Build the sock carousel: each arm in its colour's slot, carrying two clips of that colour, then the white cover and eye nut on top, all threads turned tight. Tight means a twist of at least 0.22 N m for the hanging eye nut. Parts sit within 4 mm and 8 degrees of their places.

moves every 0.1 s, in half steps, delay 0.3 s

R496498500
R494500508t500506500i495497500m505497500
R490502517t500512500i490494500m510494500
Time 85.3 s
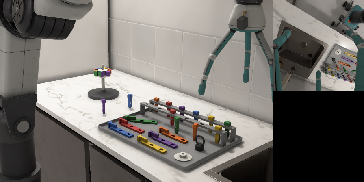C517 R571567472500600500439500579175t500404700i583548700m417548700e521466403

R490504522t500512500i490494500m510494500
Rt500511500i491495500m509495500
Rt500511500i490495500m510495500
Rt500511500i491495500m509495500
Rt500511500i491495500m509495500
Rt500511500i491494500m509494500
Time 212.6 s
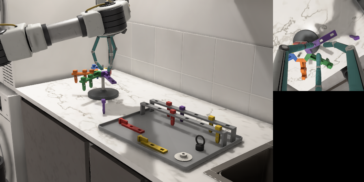C517 R473605666501600501443501418033t500477699i520511699m480511699e484538578

R495542369497516501500e509522371
R494542370497516501500e502522372
R494542375497514501500e496526376
R495544395499512502500e491528394
R495546418
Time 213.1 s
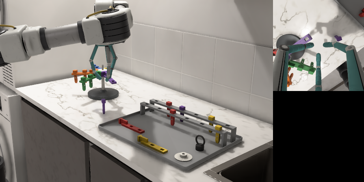C517 R473612642501600500435501424033t500477699i520511699m480511699e487542554

R496544449
R496538471498502499500
R496526489
hold
hold
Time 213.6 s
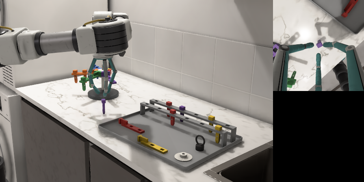C517 R473621625500600500431500428033t500477699i520511699m480511699e486547538

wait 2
R497506501
R497514501
R498522499
R496522498t500502500i498499500m502499500
R496516500t500507500i493496500m507496500
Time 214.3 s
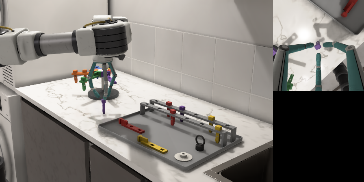C517 R473624625500600500431500428033t500477699i520511699m480511699e486548538

R496508500t500511500i491495500m509494500
Rt500503499i495497498m505497498
Rt500499500i499500500m501500500
Rt500501500i499500500m502499500
R497498501t500507499i494497499m507496498
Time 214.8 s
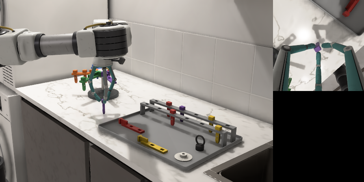C517 R472628625500600500431500428017t500485699i512507699m487508700e486549538

Rt500511497i488493496m512492496
Rt500511496i487492495m514491494
Rt500507498i492495497m509493496
Ri493496497
hold
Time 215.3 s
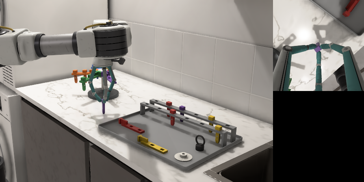C517 R473628625500600500431500428013t500486699i510506699m489508699e486550538

hold
R498480504
R497458510
R501432530500498500500
R502418552502496501500
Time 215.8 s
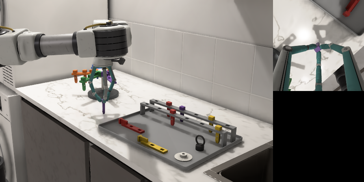C517 R473628625500600500431500428013t500486699i510506699m489508699e486549538

R506410576502494501500
R506408589504494502500e503456572
R506408594504492502500
R507408597504492500500
R507416601504490500500
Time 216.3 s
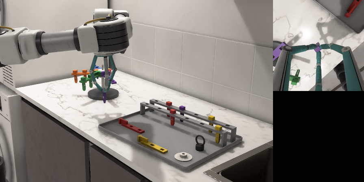C517 R474614633500600500432500426013t500486699i510506699m489508699e487543548

R508428604506492501500i493497498m508492497
R507448592504494502500
R505468578504496502500
R503490555
R501506538
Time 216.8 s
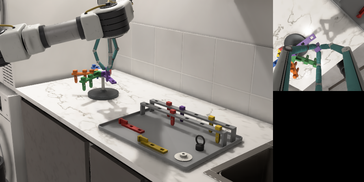C517 R475597654498600503437501423013t500486699i509506699m488507699e485536566

R499518524
R499524515501500498500
R497520510
hold
hold
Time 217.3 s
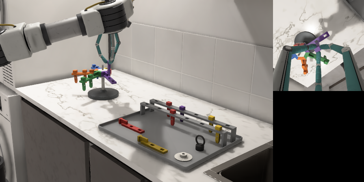C517 R476597664498600504438501422013t500486699i509506699m488507699e484536574

hold
hold
R498500499499494502500i494496498m510493496
R500502500498488504500
R500510500
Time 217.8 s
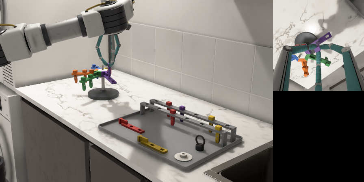C517 R476599665498600504438502422013t500486699i509506699m488507699e484537574

R499518502
R496532503
R495544502
R495554502
R495554502
